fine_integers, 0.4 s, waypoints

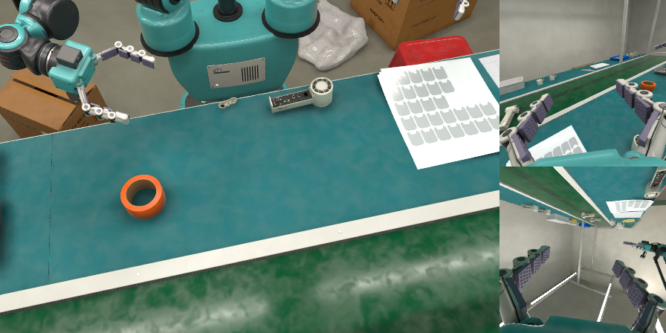R 471 -208 1071, 42 88 -21, -89 45 12, 116. L 358 389 1068, 88 -48 -7, -47 -88 11, 116. Camera 1051 -67 1714, -51 4 -86, 16 99 -4
47070,-20778,107105,-8996,16451,8899,11600,35805,38906,106782,20035,-3975,18155,11599

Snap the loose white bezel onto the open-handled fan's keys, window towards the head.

46382,-20224,106302,-9553,16648,8470,7599,35829,38931,106699,20029,-3977,18170,11599
